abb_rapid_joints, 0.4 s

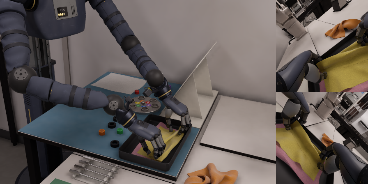R joints 38 25 -57 68 21 -32 30, 656 -138 23, 21 3 -98, 92 33 21, 16, tips 15 32 124, 21 63 125, 4 63 125, -13 64 122, -27 66 109. L joints 40 4 -51 59 2 -56 56, 653 36 27, 6 -6 -100, -99 -10 -5, 24, tips 15 -28 124, 21 -66 125, 4 -66 126, -13 -66 121, -28 -68 109. Torso joints 770. Base. Camera 1118 -929 670, -51 76 -41, 82 56 2
T_ROB_R: MoveAbsJ [38.2,25.0,-57.4,67.9,21.5,-32.2,29.6], vmax, fine, tool0;
T_ROB_R: g_MoveTo 15.6;
T_ROB_R: Set_thumb [15.1,32.5,123.9];
T_ROB_R: Set_index [21.0,63.1,125.2];
T_ROB_R: Set_middle [4.1,63.1,125.3];
T_ROB_R: Set_ring [-12.6,63.6,121.9];
T_ROB_R: Set_little [-27.2,65.8,109.4];
T_ROB_L: MoveAbsJ [39.6,4.4,-50.9,58.6,2.5,-55.5,56.0], vmax, fine, tool0;
T_ROB_L: g_MoveTo 23.7;
T_ROB_L: Set_thumb [14.9,-27.5,124.2];
T_ROB_L: Set_index [21.3,-66.0,125.3];
T_ROB_L: Set_middle [3.9,-66.5,125.7];
T_ROB_L: Set_ring [-12.6,-66.1,121.1];
T_ROB_L: Set_little [-27.8,-67.8,109.2];
Set_torso [769.8];
Set_base [0.0,0.0,0.0];

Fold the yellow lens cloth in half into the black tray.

T_ROB_R: MoveAbsJ [34.9,25.7,-54.9,70.4,15.8,-29.9,32.2], vmax, fine, tool0;
T_ROB_R: g_MoveTo 19.5;
T_ROB_R: Set_thumb [15.2,28.3,125.2];
T_ROB_R: Set_index [21.0,63.0,125.2];
T_ROB_R: Set_middle [4.1,63.9,125.2];
T_ROB_R: Set_ring [-12.5,63.7,121.9];
T_ROB_R: Set_little [-28.1,65.2,109.4];
T_ROB_L: g_MoveTo 23.6;
T_ROB_L: Set_thumb [14.8,-27.7,124.2];
T_ROB_L: Set_middle [3.9,-66.4,125.8];
T_ROB_L: Set_ring [-12.0,-65.4,120.9];
T_ROB_L: Set_little [-28.3,-68.1,109.2];
Set_base [-0.1,0.0,0.0];
